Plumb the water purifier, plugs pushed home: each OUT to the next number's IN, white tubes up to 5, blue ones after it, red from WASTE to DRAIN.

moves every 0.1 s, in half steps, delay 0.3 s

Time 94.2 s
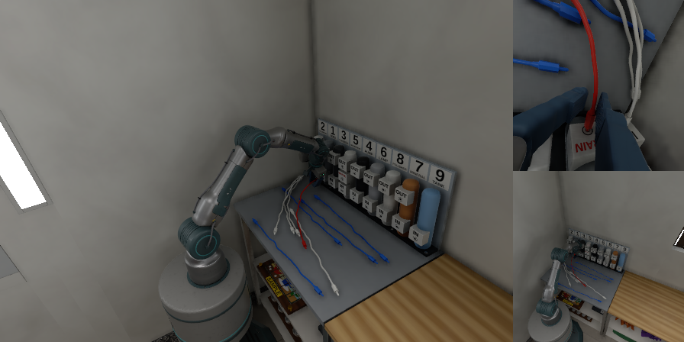C528 R550695580493591541462460583019e484597503

hold
hold
R501496498500500500500
hold
hold
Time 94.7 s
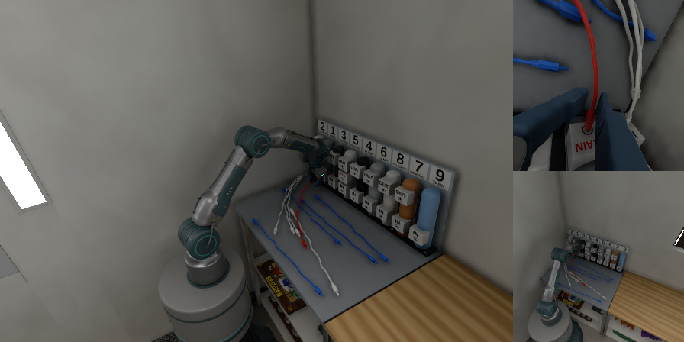C528 R550695580493591542461459583019e484597503

hold
R500496500500500500497
hold
hold
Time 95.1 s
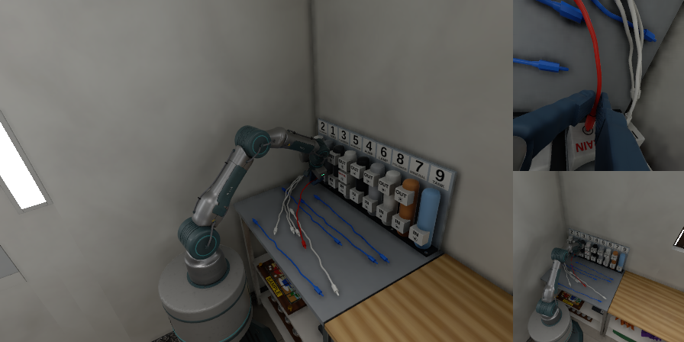C528 R550695579493591542461459583007e484597503

hold
hold
hold
hold
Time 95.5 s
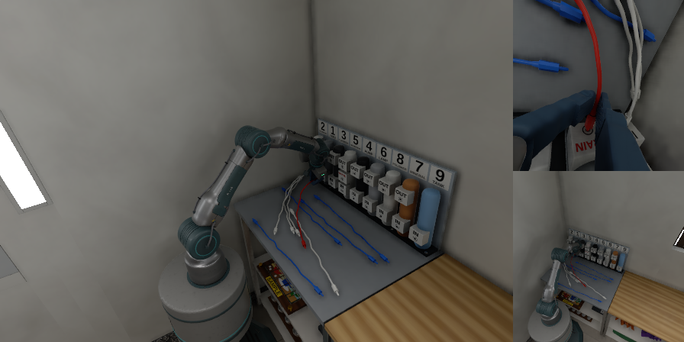C528 R550695579493591542462459583007e484597503

hold
R501496498500500500500
R500496500499502502500
R504496502
R511496505
R517496507500500500500
R519496508
R522496509
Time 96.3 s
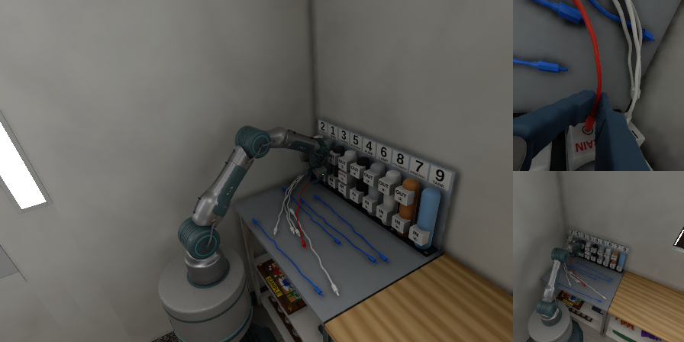C528 R550695580492591541463459583007e485598503

R526498511
R522498509
hold
hold
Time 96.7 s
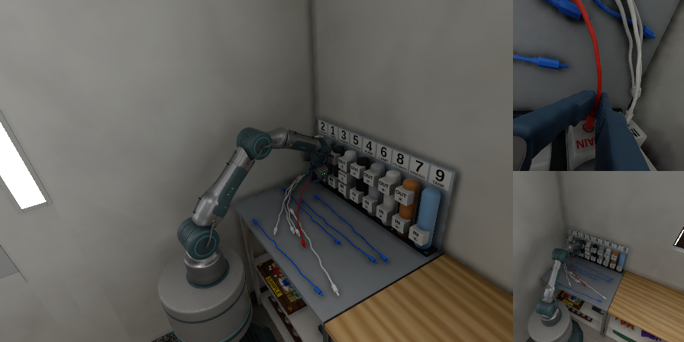C528 R552695580491591541463459584007e486600505

R507498503
R496498498
R495496496
R495496496
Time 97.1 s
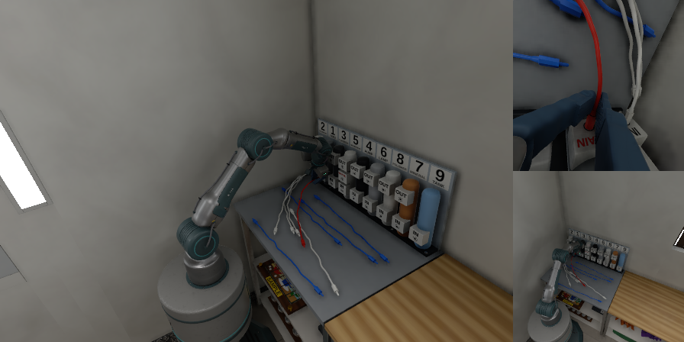C528 R552695580491591541463459583007e487601505

hold
hold
hold
hold
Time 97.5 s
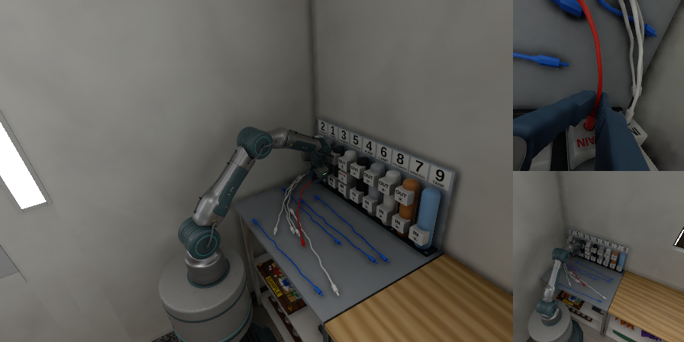C528 R552695580492591541463459583007e486599504

hold
R497496497500500500514
R499496497
hold
R499496497
R498492495
R495484491
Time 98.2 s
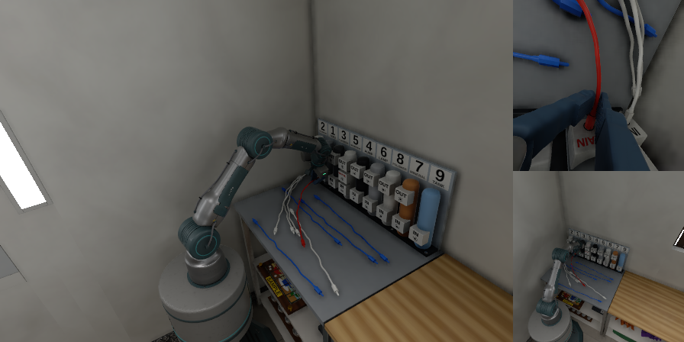C528 R552695580492591541462459583014e486599504

R488468482
R478456474500502500500
R466450460500508500500
R456450448497516501500
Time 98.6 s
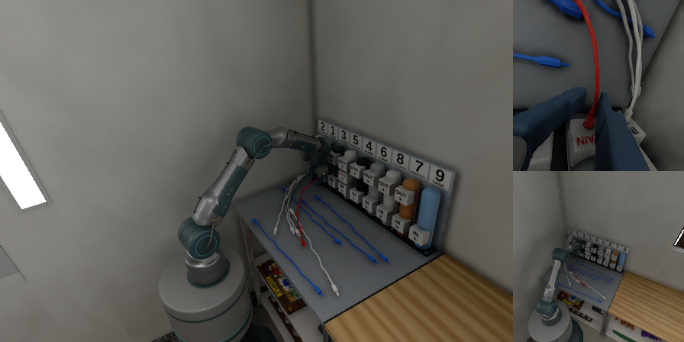C528 R552694580492591541463459583021e485598503

R449448436496534500500
R450450428495550503500
R450452423495562503500
R451456420493568505500
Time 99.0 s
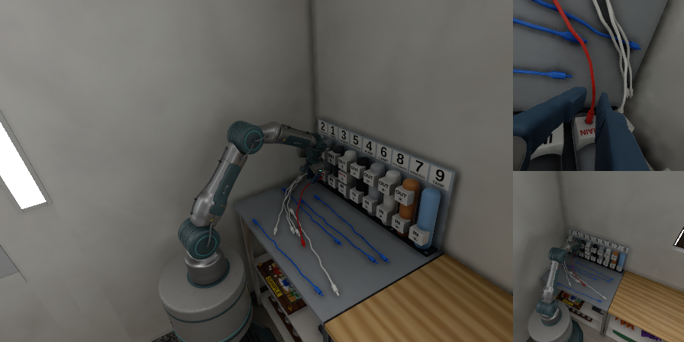C528 R545685572495591541468459586021e477588497

R449456418494570506500
R450456418495570507500
R451454419495570505500
R451454418494570507500
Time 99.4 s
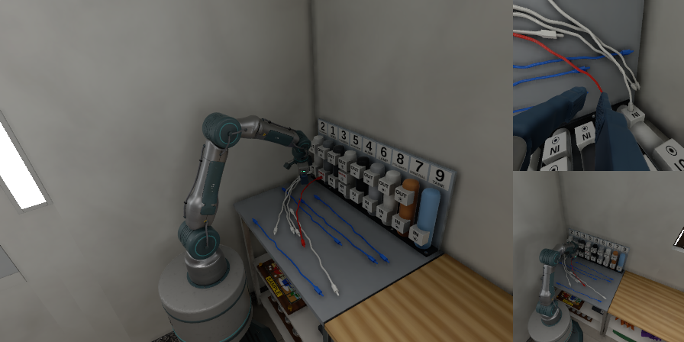C528 R535675556510592537507462592021e458575484

R448454417495570507500
R447456417497568507500
R446454416498558507500
R446454419498544506500
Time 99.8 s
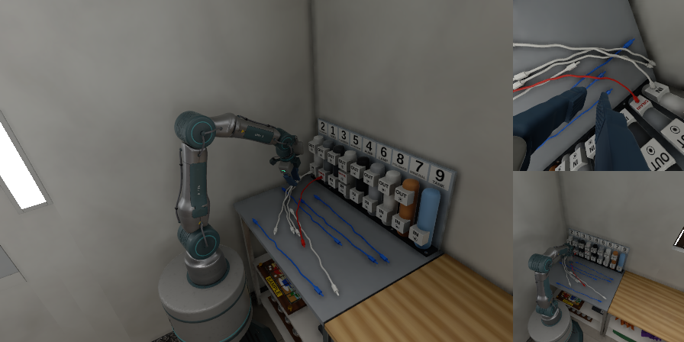C528 R524667539522594527553465577021e440568472

R459464434498528503500
R471474455499514502500
R485486478
R495494493
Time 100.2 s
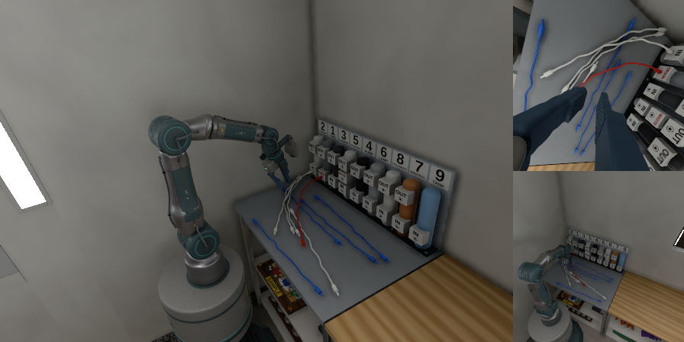C528 R513658522527595516581469549021e423566460

hold
hold
hold
hold
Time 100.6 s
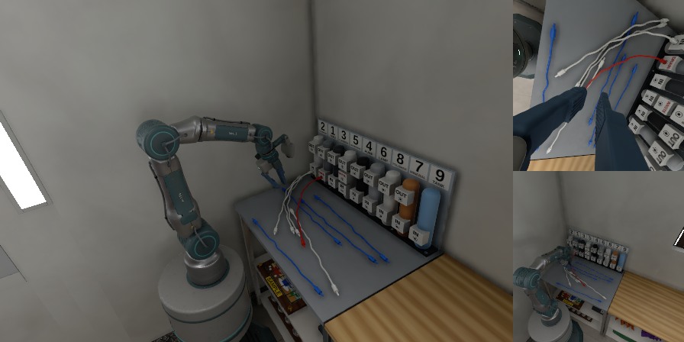C528 R509655516527595514585469544021e417566456

hold
R494512495500506500500
R489530490500516500500
R481556484500528500500
R473578477500538500500
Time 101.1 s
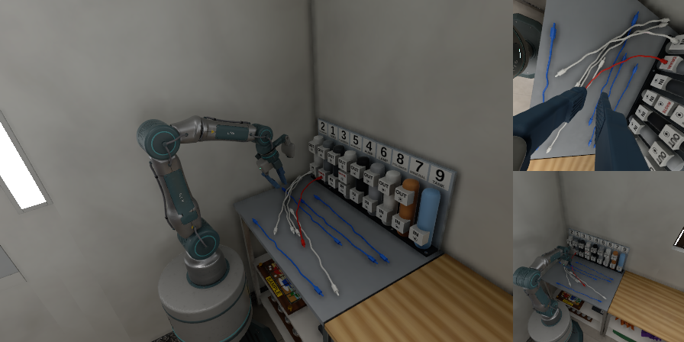C528 R509655516527595514585469544021e418566456

R468596472500546500500
R467604471500548500500
R467602473500544500500
R469590474500536500500
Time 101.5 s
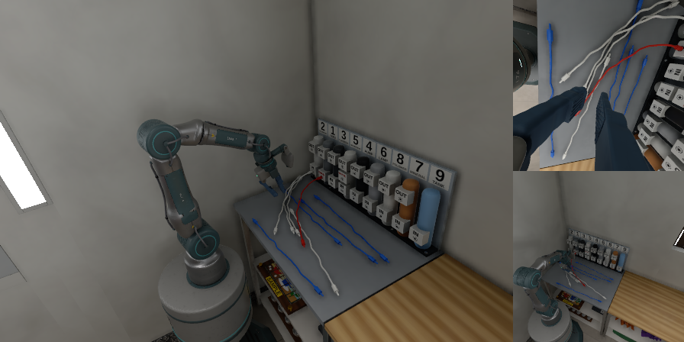C528 R506666513529595509591470527021e418566457

R475566481500522500500
R484542488500512500500
R492518494
hold
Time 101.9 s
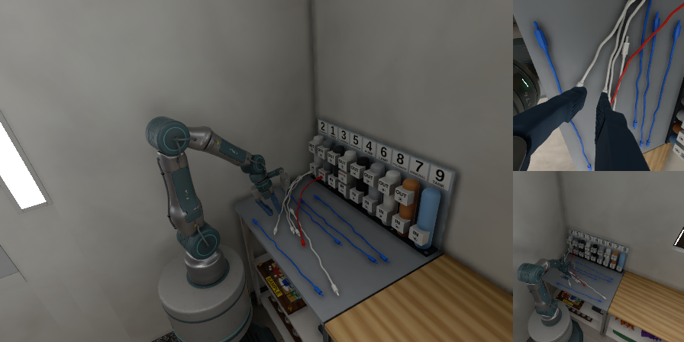C528 R500687508530595499595470498021e425566461

hold
hold
B499500500
B493503500
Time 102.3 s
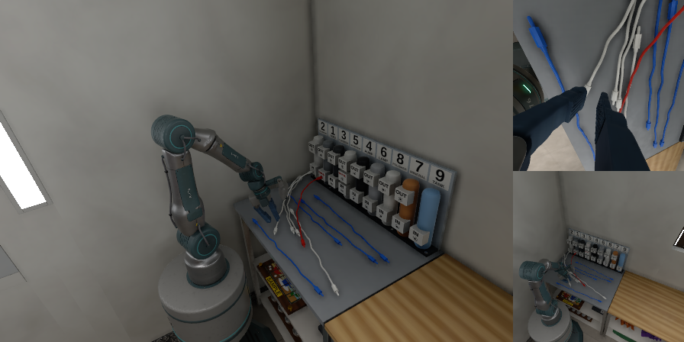C528 R498693506530595498595470493021e427566464

R498498498 B485508500
B482510500
B488506500
hold
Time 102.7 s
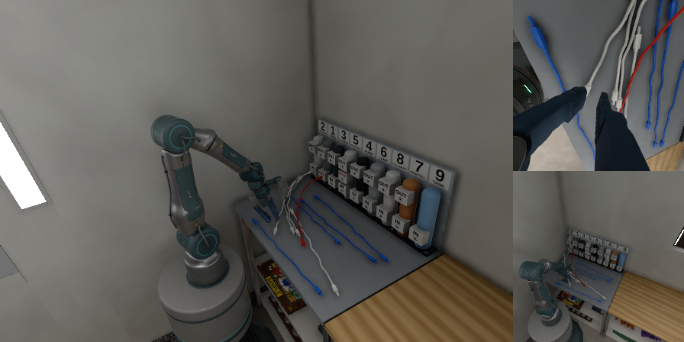C528 R497693506530595498595470493021e426566464

hold
hold
hold
hold
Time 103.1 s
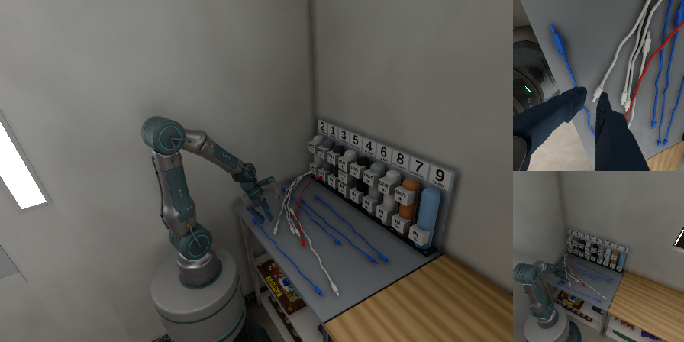C528 R491693507530595498595470493021e421566464

hold
hold
hold
R508510499
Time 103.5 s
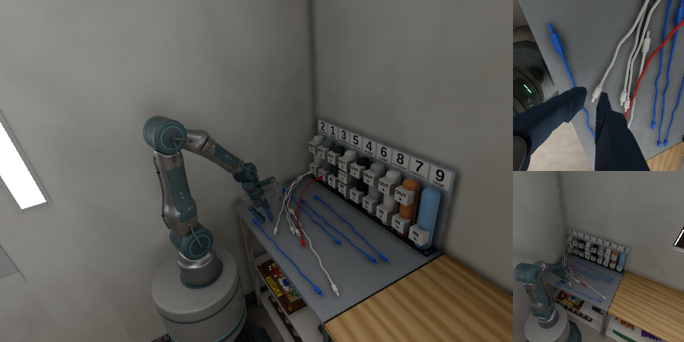C528 R491693507530595498595470493021e421566464

R518524501
R528540500
R530546500500498500500
R522546499
R512538499
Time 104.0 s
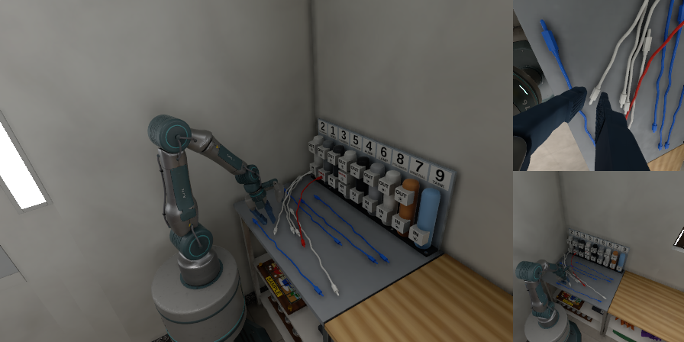C528 R494697507530595498595470493021e424566466

R502528498
R498520498
hold
R500502500
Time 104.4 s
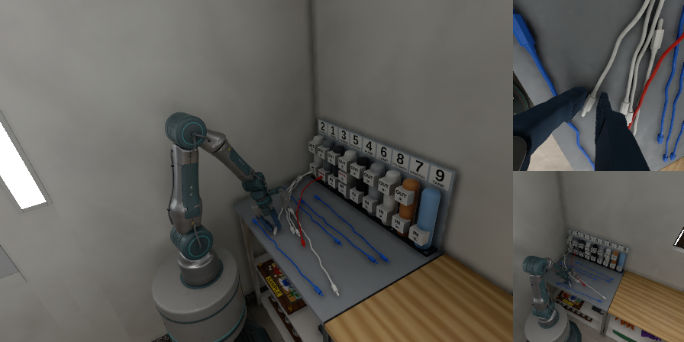C528 R499706507530595498595470494021e434568474

R500502500500500500496
hold
hold
R500506500
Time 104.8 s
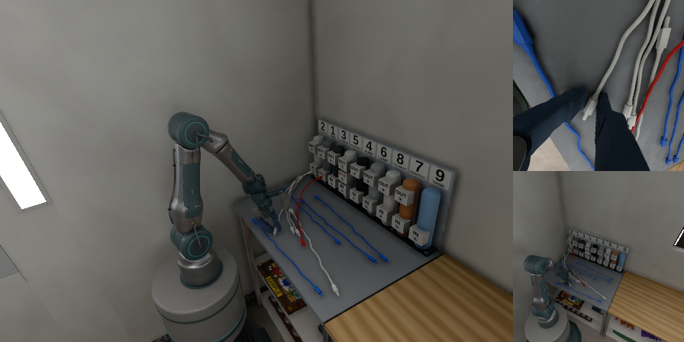C528 R498708507530595498595470494020e436569475

R500506498
R500506498500500500493
hold
hold
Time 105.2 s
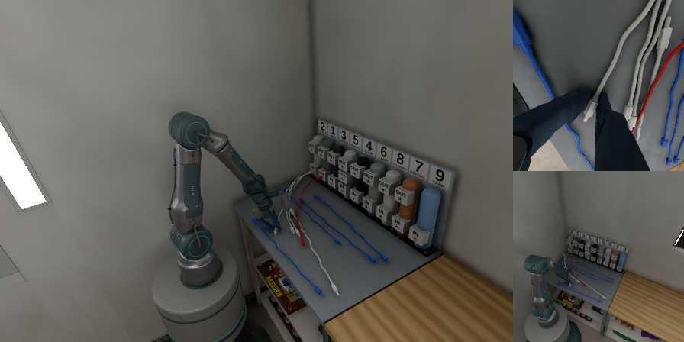C528 R498708507530595498595470494016e437569476

hold
R500498498
R500486500500500500507
R502466504
R507444510
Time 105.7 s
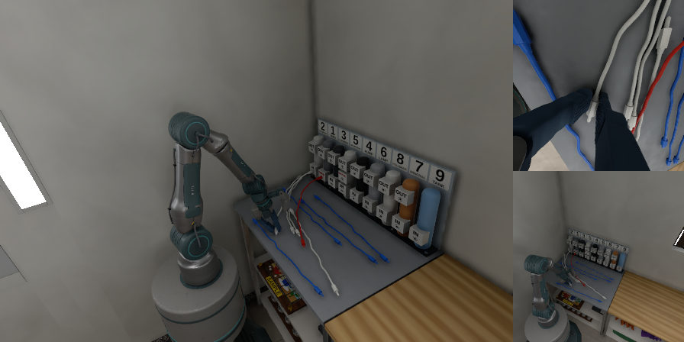C528 R498708507530595498595470494012e437569476

R518430527
R529422542
R539416556
R544414562500496500500
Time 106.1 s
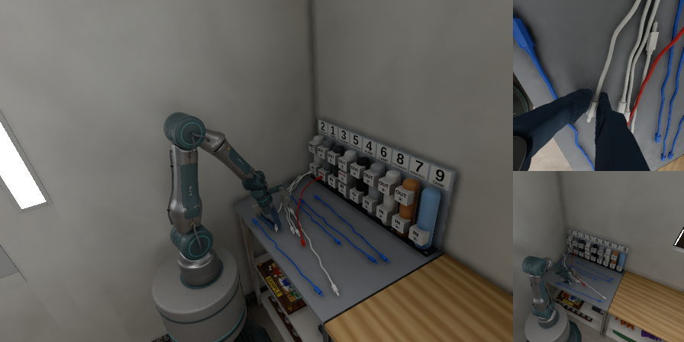C528 R499702508530595498595470494012e433568473

R544418564500484498500
R541424560500468496500
R539436558502452496500
R537450554502440496500
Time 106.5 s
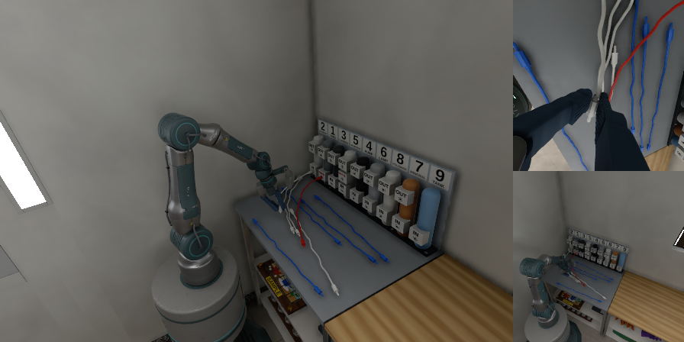C528 R507685519530596498595470495012e430567472

R536468552503434496500
R535478553503432497500
R533482555503430497500
R532482553505430496500
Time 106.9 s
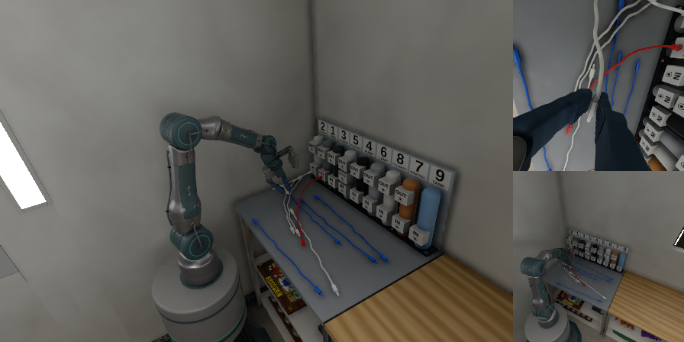C528 R515672531531595508592468525012e431568473

R531484551505430496500
R530484552506430497500
R531484552504430499500
R529484552506430499500
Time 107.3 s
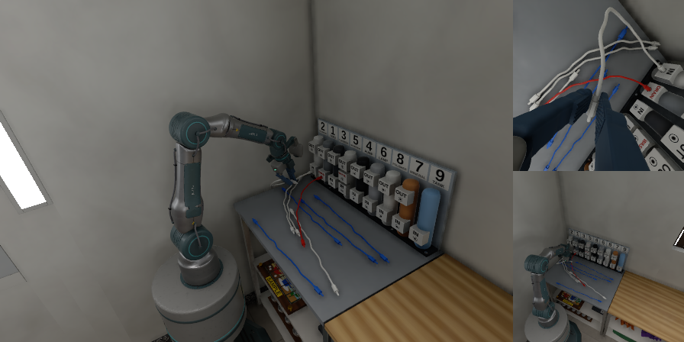C528 R523668543524594523568466565012e438569476

R529484551506430499500
R528482550506430498500
R531482552504432499500
R532482553504434500500
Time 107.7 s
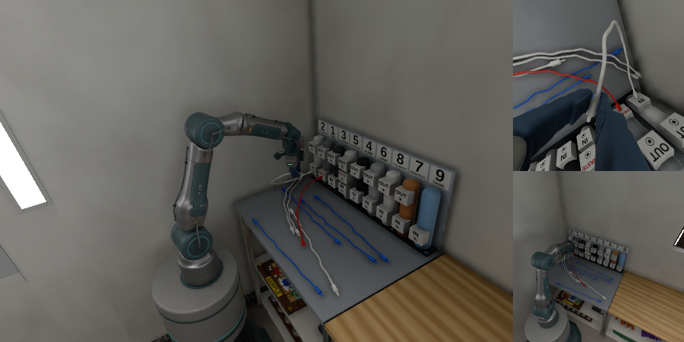C528 R529665554510593535527463589012e449573482

R537484557504442500500
R543484560506456501500
R544490554504474501500
R541498542502488501500
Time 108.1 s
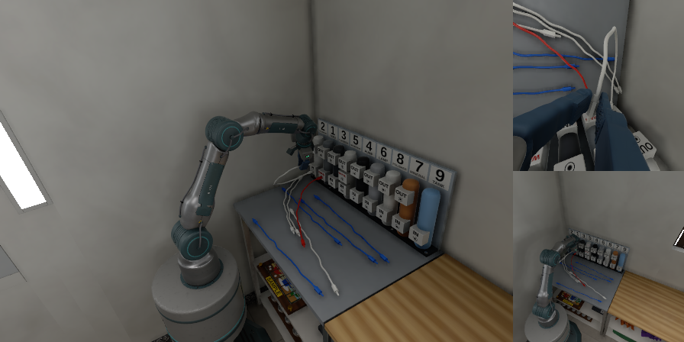C528 R536662565492592538482461590012e464582491

R530502526
R521502512
R508500502
hold
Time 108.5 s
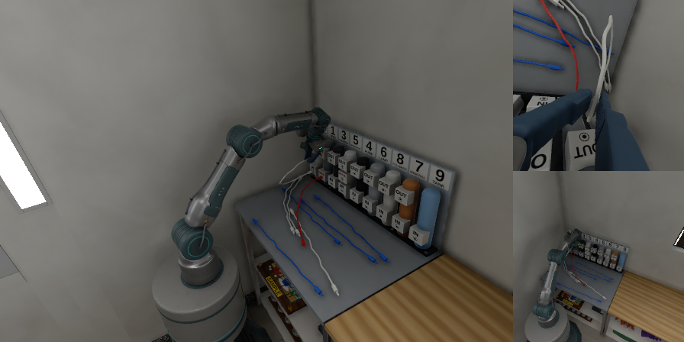C528 R546660577483591537462460583012e478596501

hold
hold
hold
hold
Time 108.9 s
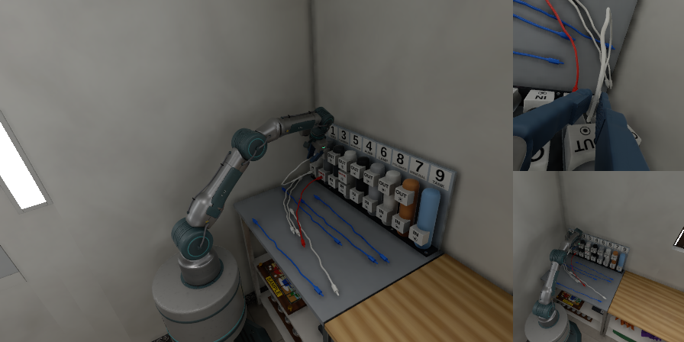C528 R548661579483591537462459583012e480599503

hold
R510496502
R519496507499498502500
R519498507
R514500504
R508496502
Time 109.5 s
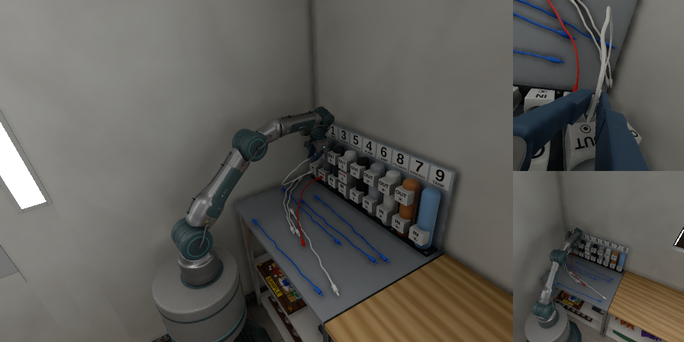C528 R550660579483591537462459583012e481600503

R508496502
R509496504
R509498504
R508498502
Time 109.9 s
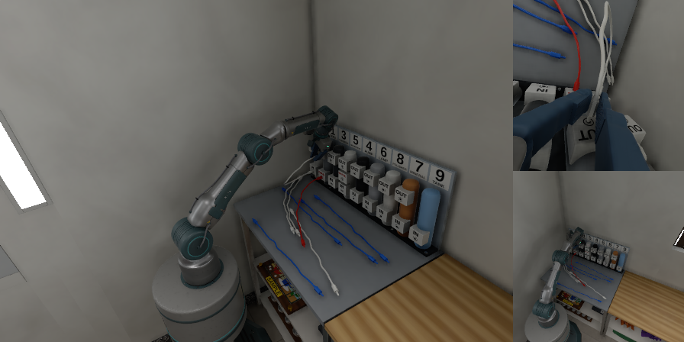C528 R553660580482591536462459583012e485606505

hold
hold
hold
hold
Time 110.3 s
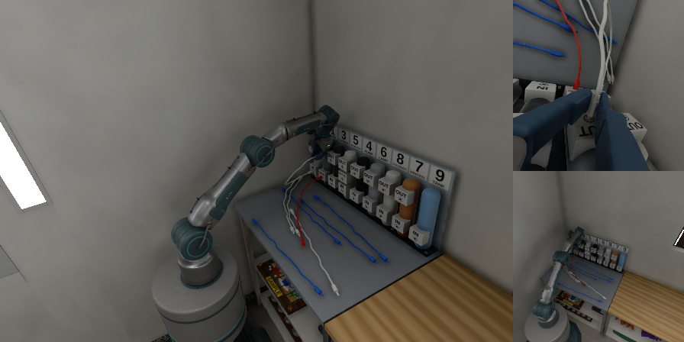C528 R554660581481591536462459583012e487609506

hold
hold
R501498498501500498490
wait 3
R504496500
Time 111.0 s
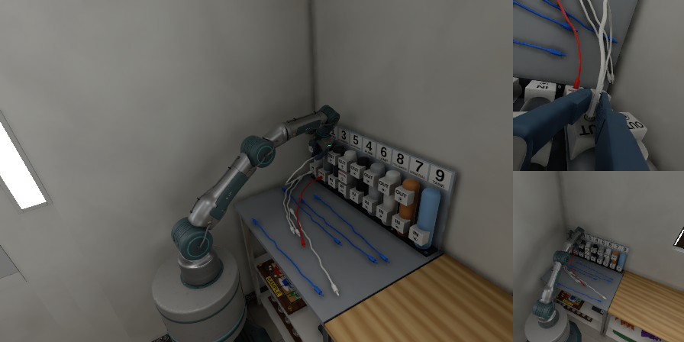C528 R554660581482591536462459583012e487609506

R509496504501502498500
R516498508
R520498509
R522498510
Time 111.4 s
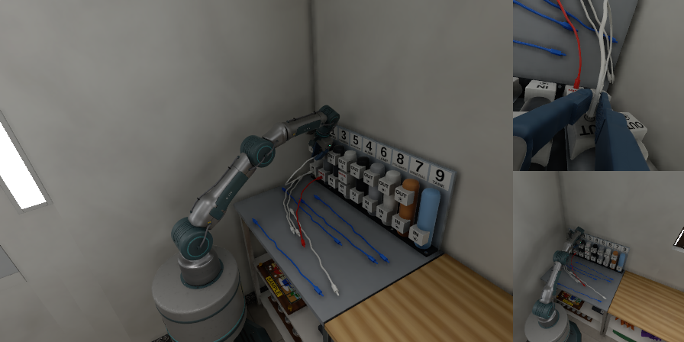C528 R555660581482591536462459583012e488609507

hold
hold
hold
R505498503
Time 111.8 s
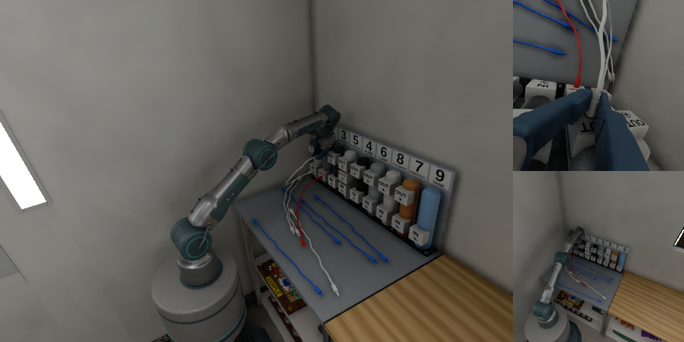C528 R556660582481592536462460583012e490614508

R496498498
hold
hold
R497496496
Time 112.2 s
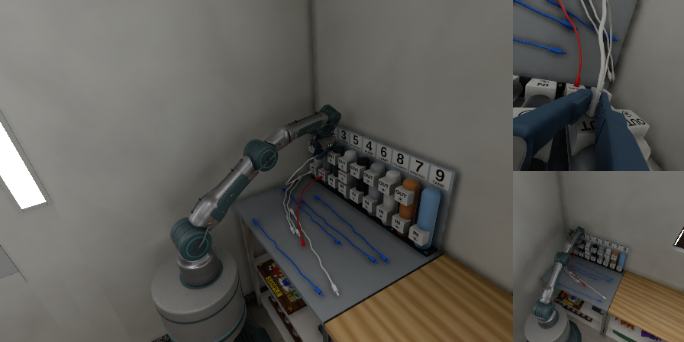C528 R556660582482591536462460583012e490614508

hold
hold
hold
hold
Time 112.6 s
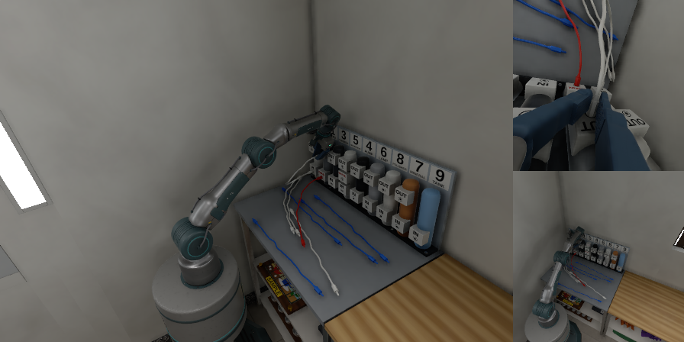C528 R556661582483591537462459583012e488611507

hold
R498496499500500500510
R498496499500500500509
hold
hold
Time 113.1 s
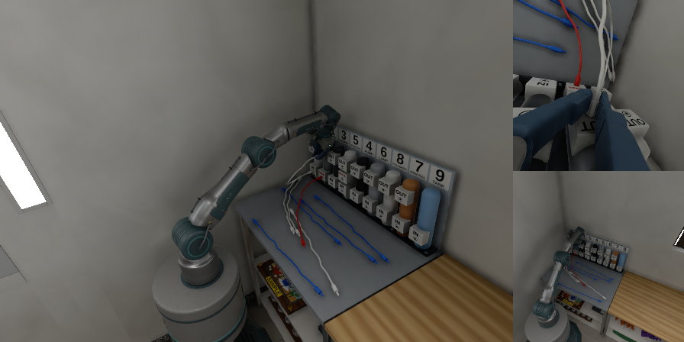C528 R556661582483591537462459583012e488610507

R498492495
R495484491
R488470483
R481460474
